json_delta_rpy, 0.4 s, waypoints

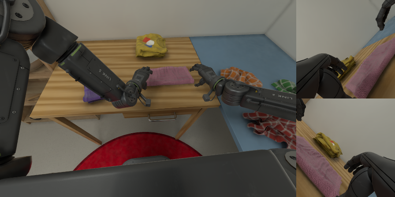R 492 -274 841, 53 14 -83, 81 21 55, 65, tips 12 0 105, 18 78 105, 4 78 105, -11 79 102, -23 79 90. L 495 -44 842, 50 -27 -82, -73 39 -57, 65, tips 13 0 104, 18 -78 105, 3 -78 105, -10 -79 102, -24 -79 90. Base. Head -6 57. Camera 122 -9 1264, 54 -5 -84, -10 -100 0

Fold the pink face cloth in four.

{"right": {"position": {"x": 2.2, "y": -8.5, "z": 28.6}, "rotation": {"roll": -2.0, "pitch": 7.5, "yaw": 17.1}, "thumb": {"thumb_x": 0.1, "thumb_y": 0.1, "thumb_z": 0.0}, "index": {"index_x": 0.0, "index_y": 0.2, "index_z": 0.0}, "middle": {"middle_x": 0.0, "middle_y": 0.2, "middle_z": 0.0}, "ring": {"ring_x": 0.0, "ring_y": 0.2, "ring_z": 0.0}, "little": {"little_x": 0.1, "little_y": 0.2, "little_z": 0.1}}, "left": {"position": {"x": -3.0, "y": 7.5, "z": 26.8}, "rotation": {"roll": 3.9, "pitch": 7.1, "yaw": -15.1}, "thumb": {"thumb_x": 0.1, "thumb_y": -0.1, "thumb_z": 0.0}, "index": {"index_x": -0.1, "index_y": -0.1, "index_z": -0.1}, "middle": {"middle_x": 0.0, "middle_y": -0.2, "middle_z": 0.0}, "ring": {"ring_x": 0.0, "ring_y": -0.2, "ring_z": 0.0}, "little": {"little_x": 0.1, "little_y": -0.1, "little_z": 0.0}}, "base": {"forward": 0.0, "left": 0.1, "turn_left": 0.0}, "head": {"pan": 0.0, "tilt": -0.1}}
